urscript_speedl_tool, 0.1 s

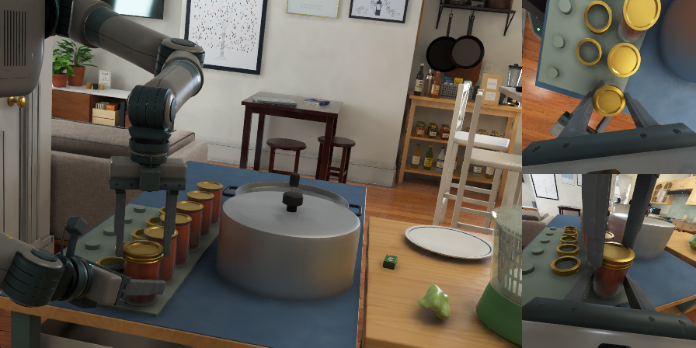R -167 494 1025, 49 34 80, 85 0 -53, 64. L -170 428 1020, 0 100 0, 96 0 28, 73. Base. Camera 535, 3 25 97, 99 -10 0

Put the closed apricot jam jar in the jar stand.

speedl(in_tool([-0.003, 0.003, -0.002, 0.00, 0.00, 0.00]), a=5) # right
rq_move(143) # right
speedl(in_tool([0.000, 0.000, 0.000, -0.02, 0.01, 0.00]), a=5) # left
rq_move(121) # left
set_base([0.000, 0.000, 0.00])
